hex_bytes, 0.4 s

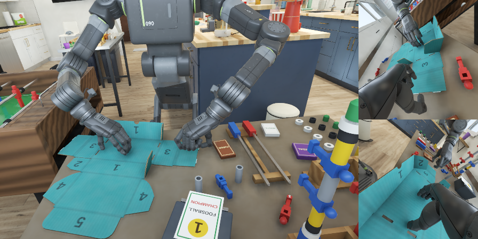R -249 434 607, 0 100 -1, 99 0 -14, 77, tips 15 1 125, 20 92 126, 3 95 125, -12 95 122, -28 96 107. L 24 424 560, -6 100 -1, 98 6 19, 28, tips 16 -17 107, 16 -76 107, 6 -43 74, -10 -40 66, -21 -39 60. Base. Camera 450, -3 48 87, 100 5 0

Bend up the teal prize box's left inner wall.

8008008008008008002D88008008008008008008008008008008008008008008007FB7E59347E07FA81BB5B800800800800800800800800800800800800800800800800800800
